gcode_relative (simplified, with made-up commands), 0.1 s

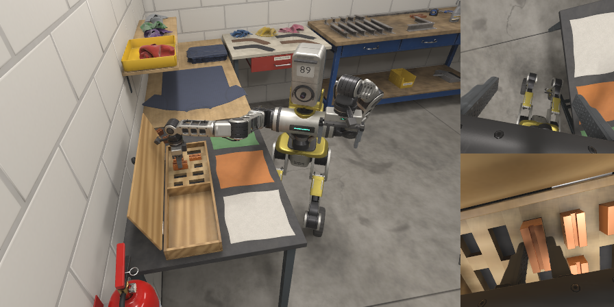R 375 -541 880, 0 0 -100, -90 -44 0, 28. L 444 139 1168, 0 0 -100, 0 -100 0, 110. Base. Camera 1338 53 1793, -74 -26 -62, -29 96 -5

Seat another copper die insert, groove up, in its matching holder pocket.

T1 G91 G1 X0.1 Y-0.1 Z-1.5 A0.0 B0.0 C0.0 S0.9
